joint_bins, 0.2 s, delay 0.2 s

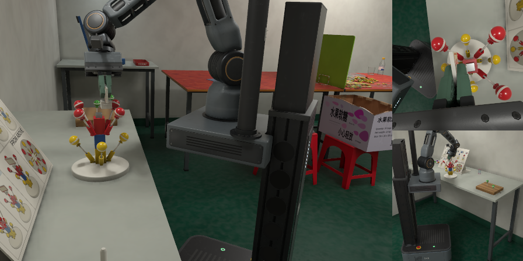R joints -43 16 114 37 57 67, 285 343 221, -36 36 -86, 72 70 -1, 4. Torso joints 515. Base. Camera -281 1031 394, 38 -88 -30, -91 -41 5

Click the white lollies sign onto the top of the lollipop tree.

126 130 125 126 126 131 0 128 128 128 128
